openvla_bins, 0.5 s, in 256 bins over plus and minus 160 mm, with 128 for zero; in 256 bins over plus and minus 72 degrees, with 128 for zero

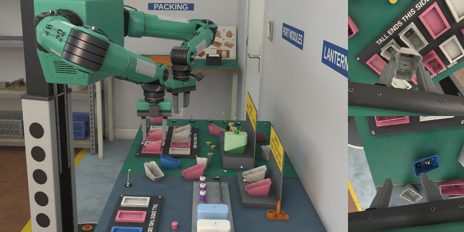R -64 65 1530, -1 96 28, 100 0 2, 53. L 27 -26 1803, -1 96 28, -80 16 -58, 38. Base. Camera 1382, 1 -96 -27

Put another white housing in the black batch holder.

128 166 66 129 83 115 122 68 157 71 129 62 109 82 128 128 128
